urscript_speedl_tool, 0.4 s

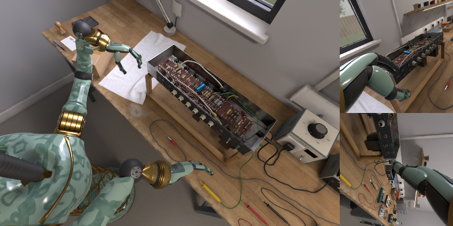R 100 525 48, 47 76 -45, 80 -17 57, 14, tips 57 74 73, 25 97 98, 5 104 105. L -113 518 466, 36 84 -41, -90 21 -37, 48, tips 12 -9 104, 18 -69 105, 4 -69 105. Camera 809, 6 88 47, 100 -7 0

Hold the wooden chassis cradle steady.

speedl(in_tool([0.036, 0.072, 0.107, -0.35, -0.51, -0.40]), a=5) # right
rq_move(207) # right
set_thumb([0.000, 0.000, 0.000]) # right
set_index([0.000, 0.000, 0.000]) # right
set_middle([0.000, 0.000, 0.000]) # right
speedl(in_tool([-0.153, 0.044, 0.051, 0.21, 0.34, -0.37]), a=5) # left
rq_move(103) # left
set_thumb([0.000, 0.000, 0.000]) # left
set_index([0.000, 0.000, 0.000]) # left
set_middle([0.000, 0.000, 0.000]) # left
